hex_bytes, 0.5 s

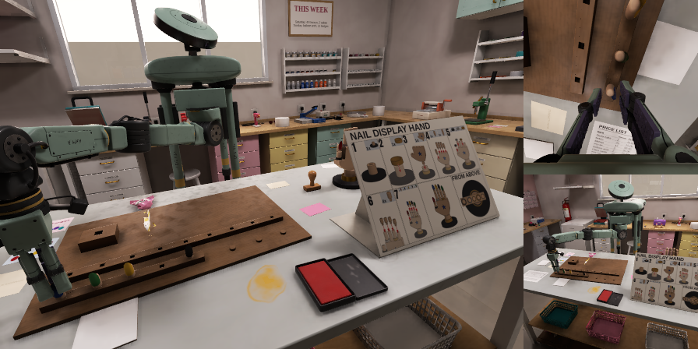R -399 310 356, -2 100 4, 62 4 -78, 30. Base. Camera 378, -2 34 94, 100 6 0

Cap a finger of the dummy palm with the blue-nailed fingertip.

7FC807881800800800C01800800800
